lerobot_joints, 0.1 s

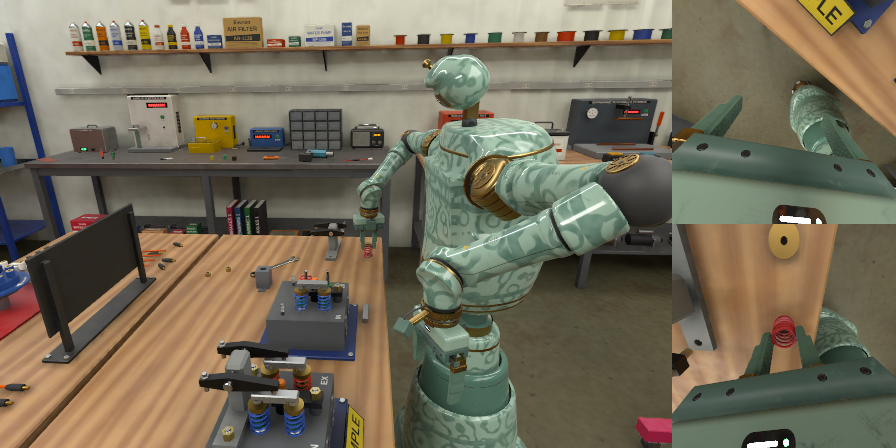R joints 58 88 -92 129 -138 71 110, 272 -384 46, 0 1 -100, -99 -16 0, 32. L joints 41 112 -70 139 94 -64 70, 223 431 136, 0 0 -100, 30 -95 1, 110. Torso joints 354. Base. Camera 408 1039 661, -1 -94 -35, -100 2 -1
{"right_j1.pos": 57.8, "right_j2.pos": 87.7, "right_j3.pos": -91.8, "right_j4.pos": 128.6, "right_j5.pos": -138.5, "right_j6.pos": 71.1, "right_j7.pos": 109.7, "right_grip.pos": 29, "left_j1.pos": 40.9, "left_j2.pos": 111.8, "left_j3.pos": -69.7, "left_j4.pos": 138.9, "left_j5.pos": 94.2, "left_j6.pos": -64.3, "left_j7.pos": 69.6, "left_grip.pos": 100, "t1.pos": 354.4, "forward.pos": 0.0, "left.pos": 0.0, "turn_left.pos": 0.0}

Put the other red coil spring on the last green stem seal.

{"right_j1.pos": 58.8, "right_j2.pos": 87.8, "right_j3.pos": -90.6, "right_j4.pos": 130.6, "right_j5.pos": -138.4, "right_j6.pos": 73.9, "right_j7.pos": 109.6, "right_grip.pos": 0, "left_j1.pos": 40.9, "left_j2.pos": 111.9, "left_j3.pos": -69.8, "left_j4.pos": 138.9, "left_j5.pos": 94.3, "left_j6.pos": -64.3, "left_j7.pos": 69.5, "left_grip.pos": 100, "t1.pos": 354.4, "forward.pos": 0.0, "left.pos": 0.0, "turn_left.pos": 0.0}
